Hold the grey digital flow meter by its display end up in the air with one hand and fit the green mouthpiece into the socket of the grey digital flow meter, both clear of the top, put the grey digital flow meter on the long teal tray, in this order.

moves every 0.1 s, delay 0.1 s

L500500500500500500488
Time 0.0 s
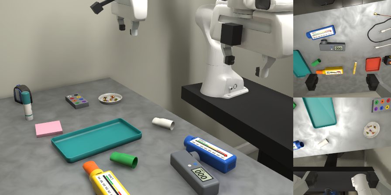C522 R488542491500600500457500590080e570465575 L551544400500600500543500410080e664464430

L499504500500499500500
L496511499501497500500
L493519499503490501500
L490525498505481502500
L489529498507475502500
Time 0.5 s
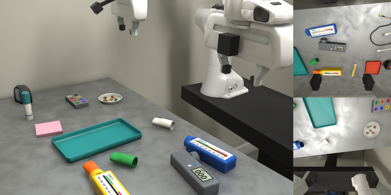C522 R488542491500600500457500590080e570465575 L549550400499600503553503415068e661463429

L488531498508473502500
L489531498509472501500
L489531499510472500500
L488532498510472499500
L488532498510472499500
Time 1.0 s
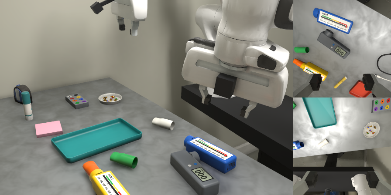C522 R488542491500600500457500590080e570465575 L542567399493598518588514455068e649464424

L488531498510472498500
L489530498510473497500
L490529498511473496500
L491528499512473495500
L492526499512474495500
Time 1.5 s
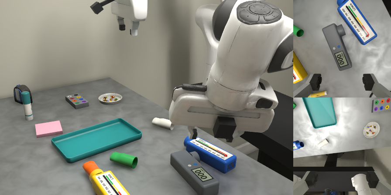C522 R488542491500600500457500590080e570465575 L536583398486594531599511509068e635467418

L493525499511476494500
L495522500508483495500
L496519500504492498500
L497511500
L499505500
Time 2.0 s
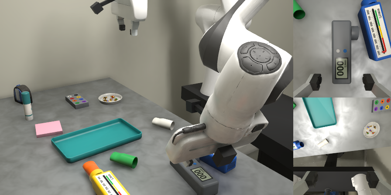C522 R488542491500600500457500590080e570465575 L533595398482590540591500541068e624472413

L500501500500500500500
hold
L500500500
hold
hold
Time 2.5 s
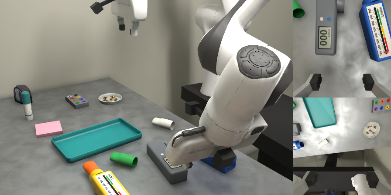C522 R488542491500600500457500590080e570465575 L533596398482590540591500541068e623473412

L499500501
L494500505
L487500510
L476500519500501500500
L467502526500502501500
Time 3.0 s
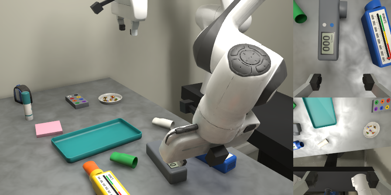C522 R488542491500600500457500590080e570465575 L529596401483590540591500541068e622474412

L469515526500502501500
L477528520
L488530512
L495524505
L499515501500500501500
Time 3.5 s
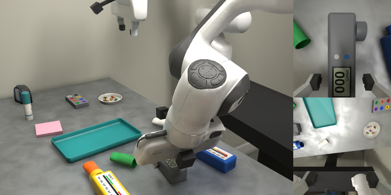C522 R488542491500600500457500590080e570465575 L517606412483590541592500538068e610482412

L500509500
hold
L500501500
hold
L500500500
R500500500500500500472 L500500500500500500460
L500500500500500500460
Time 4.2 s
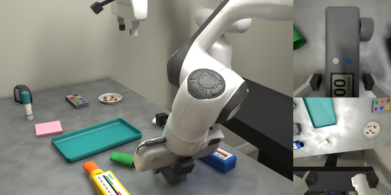C522 R488542491500600500457500590080e570465575 L516610412483590541592500538068e607484411

L500500500500500500460
hold
L500500500500500500460
L500500500500500500490
L500499500500500500490
L500494500500500500490
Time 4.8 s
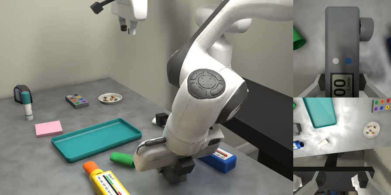C522 R488542491500600500457500590052e570465575 L516610412483590541592500538046e607484411

L500486500
L502470500499502501500
L504460500497506502500
L504464499494514507500
L504477500491521510500
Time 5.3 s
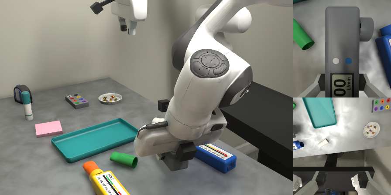C522 R488542491500600500457500590052e570465575 L517598412482590539594503535046e614478414

L504486499489524511500
R500501499 L503488500488525511500
R500504492500501500500 L502490500488526510500
R500509482500503499500 L503492500488526509500
R499516469499507497500 L503492499487525509500
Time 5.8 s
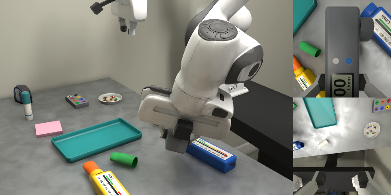C522 R488542489500600500458500591052e569466574 L519590412480594529596525486046e621473417

R498522459498513495500 L503492499487525508500
R498526453497516494500 L503492500488526507500
R499526452497517493500 L504493500488526507500
R499527453498517493500 L503492500487526507500
R498528453498517493500 L503493499486526505500
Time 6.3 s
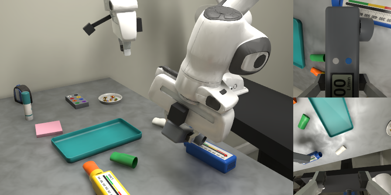C522 R487554468509599496481506598052e556473560 L521585412476596517571529436046e626471419

R499529454498517492500 L504494499486526504500
R499529455499517492500 L505494499487526504500
R499531456499516492500 L504494500487526503500
R499533457499517492500 L504494499486525502500
R498536460500518491500 L504495500486525502500
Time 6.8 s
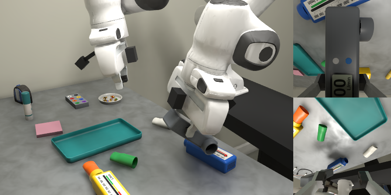C522 R487569442521597490515507599052e544489542 L523582411474596504526512404046e631469421

R499538462501518490500 L504494500487526501500
R499541467501516491500 L504495500486526500500
R498542473500512494500 L504495499486526500500
R499536483499507497500 L504495499486526499500
R500525492499502499500 L504496499486525498500
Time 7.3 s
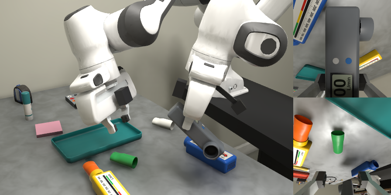C522 R486590423533593484544500590052e536515528 L525579411471595492476485404046e635467422

R499511498 L505496500485525497500
L505495500485525497500
L504496499486525496500
R499499500 L504497499485525495500
L504497499485525494500
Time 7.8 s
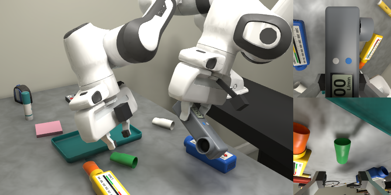C522 R486597421533593483546500589052e535520526 L528577411469593480433464435046e638466423

L505496500485525493500
L504496500485524493500
L504497500484524493500
L504497500484524492500
L504497500485523491500
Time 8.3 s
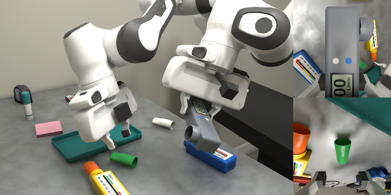C522 R486597421533593483546500589052e535520526 L530575410468589468408462487046e641465424

L504497499485523490500
L504497500484523490500
L505497500484523489500
L505497500485521489500
L505497500488516491500
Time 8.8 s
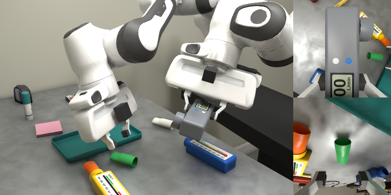C522 R486597421533593483546500589052e535520526 L533574410467584456409484539046e643465425

L506497500491511494500
L504498500495506497500
hold
hold
hold
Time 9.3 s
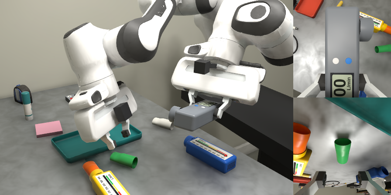C522 R486597421533593483546500589052e535520526 L535573410467581451417500556046e645465426

R501511500500501500500
R502522500
R504531500
R503529499
R502521499 L500499500500501500500
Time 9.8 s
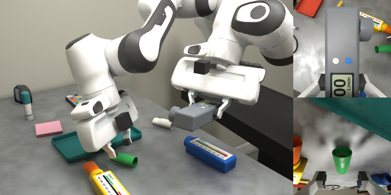C522 R487605421533593483547500588052e535523525 L535573410467581451417500556046e645465426

R501512499
hold
hold
hold
R500500500500500500460
R500501500500500500460 L500500500
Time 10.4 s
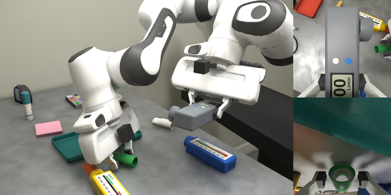C522 R487611421533593482547500588052e535526525 L535572410466581452418500557046e645465426

R500501500500500500460
hold
R500500500500500500460
R500500500500500500490
R500499500500500500490
R500494500500500500490
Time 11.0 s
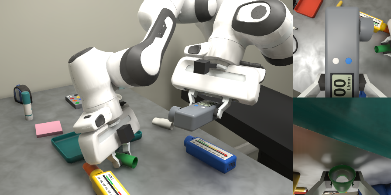C522 R487612421533593482547500588030e535526525 L535573410466581452418500557046e645465426

R499486502 L500500501
R498471506500500499500 L496500508
R495458511501501498500 L491499519
R492452519503502495500 L485499533
R491455527506503492500 L480499543
